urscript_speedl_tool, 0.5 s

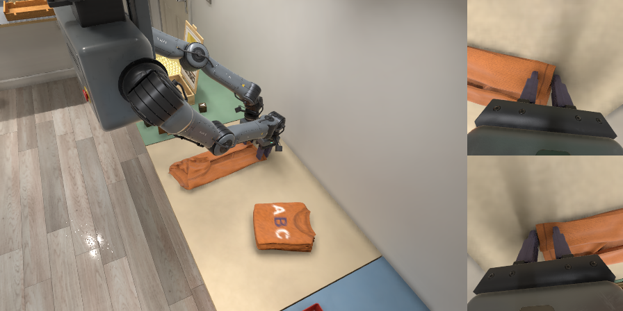R 182 1045 1041, -15 99 1, -84 -12 -53, 31. L 116 1045 1139, -6 99 -14, 84 12 53, 30. Base. Camera 1861, 3 71 70, 100 -5 0

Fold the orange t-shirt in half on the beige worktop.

speedl(in_tool([0.000, 0.013, 0.003, 0.00, 0.00, 0.01]), a=5) # right
rq_move(222) # right
speedl(in_tool([-0.001, -0.013, 0.003, -0.01, 0.00, 0.00]), a=5) # left
rq_move(221) # left
set_base([0.000, 0.000, 0.000])
